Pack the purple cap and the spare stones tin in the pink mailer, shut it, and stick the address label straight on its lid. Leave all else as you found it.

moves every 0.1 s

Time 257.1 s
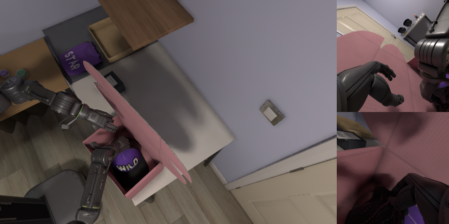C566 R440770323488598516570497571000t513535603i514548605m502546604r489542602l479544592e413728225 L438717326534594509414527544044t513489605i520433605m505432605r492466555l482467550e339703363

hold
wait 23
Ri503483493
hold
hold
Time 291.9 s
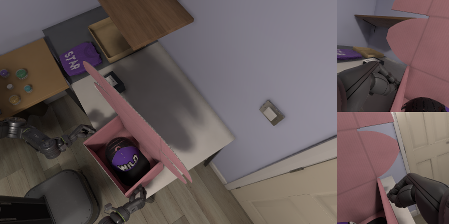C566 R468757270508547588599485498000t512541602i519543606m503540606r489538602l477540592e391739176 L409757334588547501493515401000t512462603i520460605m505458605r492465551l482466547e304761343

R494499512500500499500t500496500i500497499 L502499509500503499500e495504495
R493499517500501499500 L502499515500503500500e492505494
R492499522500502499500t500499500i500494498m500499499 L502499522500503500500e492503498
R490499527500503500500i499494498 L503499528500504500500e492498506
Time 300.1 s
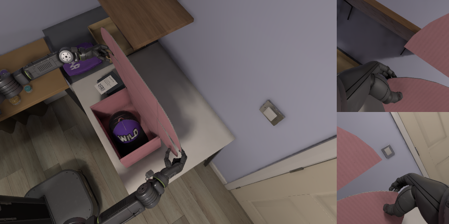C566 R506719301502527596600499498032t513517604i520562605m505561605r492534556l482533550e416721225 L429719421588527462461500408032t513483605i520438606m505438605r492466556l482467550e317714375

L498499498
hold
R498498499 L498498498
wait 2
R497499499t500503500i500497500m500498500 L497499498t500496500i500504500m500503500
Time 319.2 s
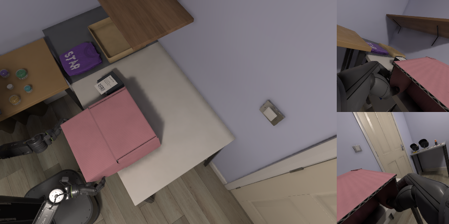C566 R420776282558539572580490441000t513530604i519543605m506541605r492536547l482535543e345770197 L376776353592536518517505402000t513470604i519458605m502460605r491464547l482465543e266770310

R501500499
hold
Rt496520491i498488494
R501500499501500500500 L500500500499501499500t496478491i498511495m497509495
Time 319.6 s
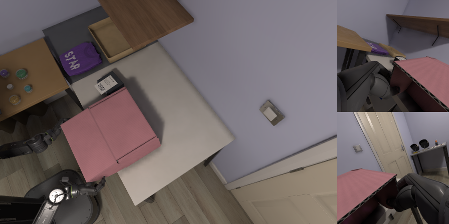C566 R420776282558539572580489441000t513530604i520543605m506541605r492536547l482535543e345770197 L376776354591536518518505402000t514470604i519458605m507458606r491464547l482465543e266770310

R501501499503500500500 L500501500498501498500
R502502499503500498500i497490496m499496498 L501502500499501497500
R503503500503499497500 L502503501500502496500i496509496m500507496
R506505502503499495500 L505504503503502494500e501500505
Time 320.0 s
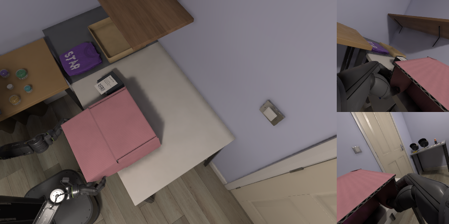C566 R420777282559536573580490440000t513529604i522543605m505541605r492536547l482535543e344770197 L376777354593533518518503402000t513471604i522458605m504459605r491464547l482465543e267770309

R509506505504499493500 L508506505504502493500e503501509
R512507506504500492500 L510507507505501492500i495510495e506501511
R513508507505499492500 L511508507505502492500e508501511
R511507506504499493500 L510506506504502493500e507501509
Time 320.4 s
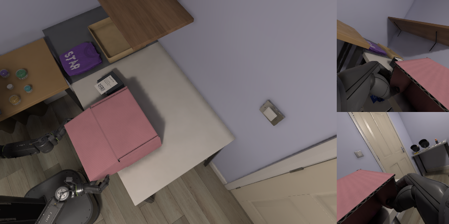C566 R424779285562527574579487440000t513529604i522543605m505540605r492536547l482535543e346770200 L380780356595524520519507402000t512470604i518458605m505459605r491464547l482465543e269771311

R509505505503499494500 L507504505503502495500t498478491i498512494
L504502503
R502501501
Li499514494
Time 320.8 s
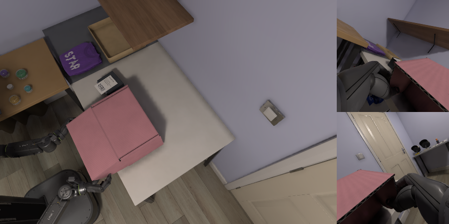C566 R426780286562523575578485439000t513530604i522543605m505540605r492536547l482535543e347771201 L382780357596520520519508402000t512470604i516458605m505458605r491464547l482465543e271771313

R501500500500499499500t496521491i495490495m500498499
hold
Lt498483494i498509496m499506497
Ri497488494 L498500499t499494498i499503498m500502499
Lt499500500i499499500m500499500
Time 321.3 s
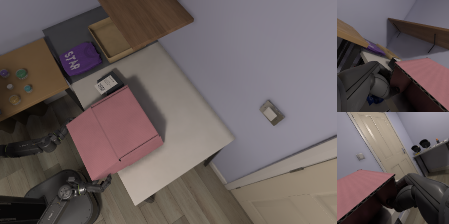C566 R426780286562523575578485439000t513530604i521543605m506541605r492536547l482535543e347771201 L382780357596520520519508402000t512471604i520458605m505459605r491464547l482465543e271771312

L497499499t500501500i499499500m500498500
R500499500i493490496 L494498499t499501500i499498500m500497500
L483495499501501501500t499502500i500498500m500497500
Ri494489495 L470490503501500502500t500504499i499492500m500493500r500501501l500500501
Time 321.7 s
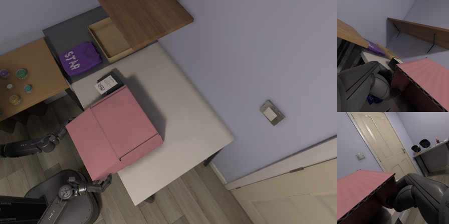C566 R426780286562523575578485440000t513530604i520543605m506541605r492536547l482535543e347771201 L380780357596520519518509402008t512476605i519456605m505456605r491464547l482465543e269770313

Ri497487494 L465476514502498505500i500492500m500491500
L469460525503498508500r500502505l500502504e472488525
Rt502525490i499494497m499493495 L486447526505500510500t501488498i501497500r500501503l500501503e489491539
Rt502523491i499492496 L508440519505503511500t501485498r500501506l501501505e509494547
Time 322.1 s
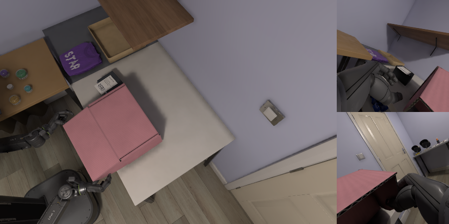C566 R426780286562523575578485440000t514529604i519541605m505539604r492536547l482535543e347771201 L370769363594527522519514403021t512481604i519448605m505447605r492466551l481466546e260767319

Rt501521492i498489495 L529442508505505511500t500494500e533499546
L542447502504507511500t500497501r500500504l501501502e549499544
Rt498521492 L552456496503509511500l500500501e560499539
L558465492503511511500r500500501l500500501e566496533
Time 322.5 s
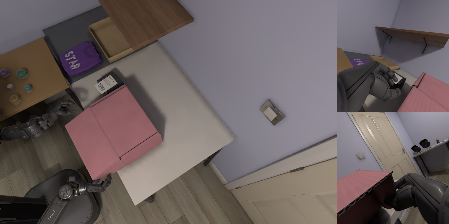C566 R426780286562523575578485439000t517529605i522541605m504538603r492536547l482535543e347771201 L383751365591539517510520403015t513475604i519448605m505447605r492466555l482467549e275767334

Rt497521491i494489494m501496497 L562474488502512511500l500500501e568492525
L565481486502512511500e568489518
L566486484502511511500e567485512
Ri494488494m499496498 L566490483502511511500e565482508
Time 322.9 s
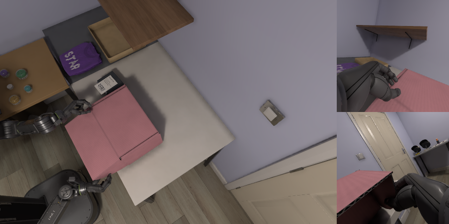C566 R426780286562523575578485439000t517529604i522541604m506539603r492536547l482535543e347771201 L402744361587549508496523403015t513474604i519447605m505447605r492466555l482467550e300764341

L566492483502511510500e563478504
L564493483502510510500e559476501
L556495484501509509500
L546497487501507507500
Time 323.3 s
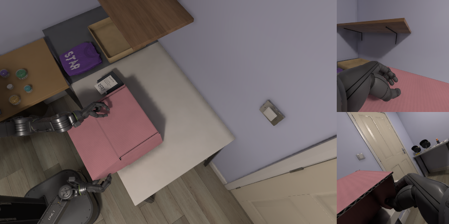C566 R426780286562523575578485439000t516529604i521541605m506539603r492536547l482535543e347771201 L428742354579561498479524405015t513474604i519447605m505447605r492466555l482467550e321756342

L528504491501505504500
L513510496
R501500501t496521491i495487493m499497499 L504513499e500499501
R502500502 L503512502499500500500e499497505
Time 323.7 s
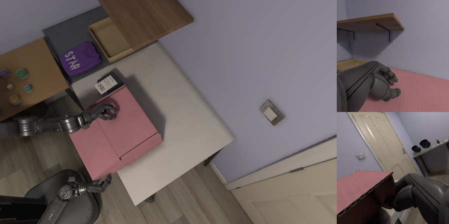C566 R426780286562523575578485439000t516529604i520541605m505539603r492536547l482535543e347771201 L435744352577564495474524407015t513474604i519447605m505447605r492466555l482467550e326753340

R504500503 L505510504e501495508
R505500503 L506509504e502494507
R506500504 L506509504e502496504
R505500504 L505508504
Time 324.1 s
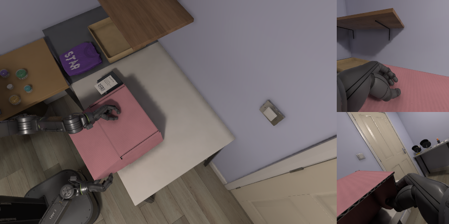C566 R428780287562523575578485440000t515529604i519541604m505539603r492536547l482535543e349771202 L437748353577564495474524406014t513474604i519447605m505447605r492466555l482467550e326751343

R504500504 L504507503
R504501503 L504507503
L503507502m500501500
R502502502 L501506501t498502500
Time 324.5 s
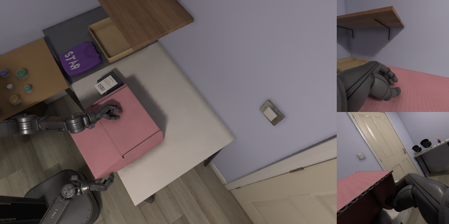C566 R429779287562522575578485440000t515529604i519541605m505539604r492536547l482535543e350771203 L439749354577564495474524406013t514473604i519447605m506446606r492466555l482467550e327751343

Rt496520492 L500505500m499502500
Lt497503500
Lt496503501m499503499
Lm499504499
Ri496486492 Lt496504501
Rt496515495i497489495m500497499 Lt495504501
R499502500t499505498i499496498m500499499 L499506500m499505498
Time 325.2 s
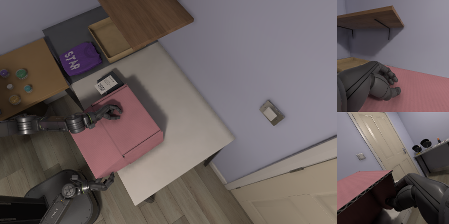C566 R430779288562522575578485440000t515529604i519541605m505539604r492536547l482535543e350771204 L439749354577563495474524406013t514472604i519447605m506445606r492466555l482467550e327751343

R498502499t500499500i501500500m500501500 L499507500t494505501
R497502499i501501500m500501500 Lm499506498
R495500496t499498500i500501500m500502500 Lt493506501
R484495488499497499500t499498500i500502500m500503500 Lt493507501
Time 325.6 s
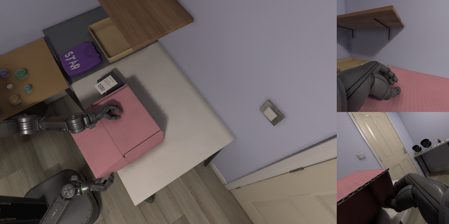C566 R428780287562523575579485440003t516527605i520544605m505541604r492536547l482535543e349771203 L439749354577563495474524406012t515472604i519447605m506446606r492466555l482467550e327751343

R473489477497494498500t499495500i500507500m500508500r500499501l500499501e491490462 Lt492507501
R467476466493489497500t498496500i500509500m500510501r500500503 Lt492508501m498507498
R467462462490485496500t498498500i500507500r500498505l500498504
R471448470487484493500t498501500m500505501r500499503e511468437 Lt491508500
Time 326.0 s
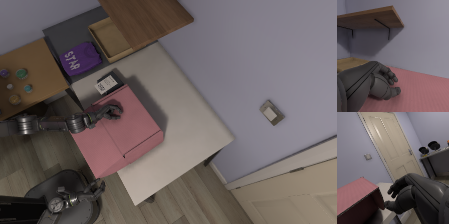C566 R417771276552528581585478453015t514523605i520552605m505551605r492535551l481533545e346765186 L439749354577563495474524406013t514472604i519447605m505446606r492466555l482467550e327751343

R475440485486485491500t499503500r500498503e521471453 Lt491509500m499507497
R481444512484485492500r500499503l501500504e534485483 Lm499508497
R486454537483485494500e543500513
R488472556481484497500e546513540 Lt491509501m500508497
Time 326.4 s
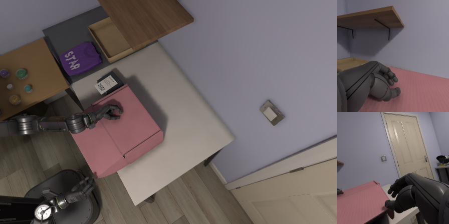C566 R411754281540540582589463474014t513526605i520552605m505552605r492533554l482533549e356759177 L439749354577563495474524406013t513473604i519447605m505447605r492466555l482467550e327751343

R486487565480485500500r500500502e542518556 Lt495506501m500505498
R484498563481487502500e532518561 Lt498498499i500503499m500504498r500500499l500500499
R484504554484490502500e522514556 Lt499493499i500504499m500504499r500500497l501500498
R489513536e509508534 Lt499494498
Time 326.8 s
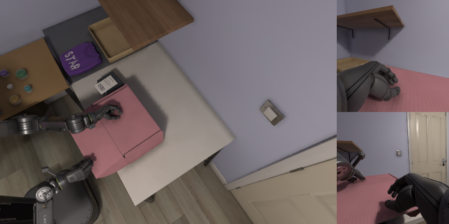C566 R406753299529556577592462493014t513526605i520552605m505552605r492533556l482533550e368765196 L439750354577563495474524406010t514471603i520450605m506447605r492466554l482467549e327751342

R496523519 Lt499494498i500503499m499505499l501500498
R502529508501499500500 Lt500497499i500501500r500500498l501500498
R506532505503500499500 Lt499507502i500496501m499500500r500500502l500500502
R509533506503500499500t499499500 Lt499508503m499500501r500500502
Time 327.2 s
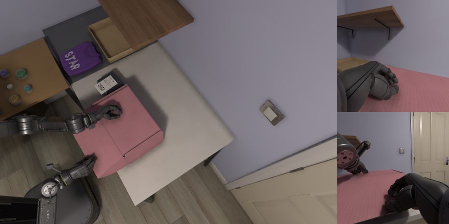C566 R406763304528557577592461496014t513526604i520552605m506553605r492533556l482533550e367766199 L439750354577563495474524407007t513468603i520450605m506446605r492466553l483467548e327751342

R511534508503500499500e494502500 Lr500500503
R513532509503500499500e497502503 Lt499506502
R514531510504500499500 Lt498507501m498502500
R515527510 Lt498507501
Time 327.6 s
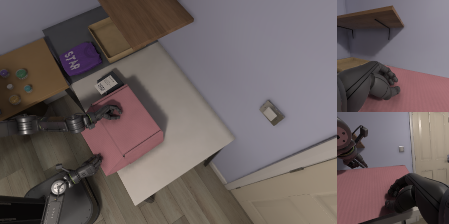C566 R410772307529554579591459494014t513526605i520552605m506553605r492533556l482533550e365767200 L439750354577563495474524407010t514470604i520448605m506446605r492466555l482467550e327751342

R513523510503500500500m499499501 Lt498508501
R509516507 Lt497507501
Rm499502502 Lt497507502
R503504502 Lt497507502
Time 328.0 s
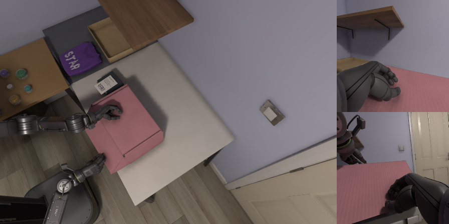C566 R413777309529551581591459493013t513526604i520552605m505550604r492533556l482533550e364768202 L439749354577563495474524407012t514472604i520448605m505446605r492466555l482467550e327751342

Rm500503502 Lt496508502m499503500
Rm500504502
R503503502
R507506505m500505503 Lt495509501
R512509509
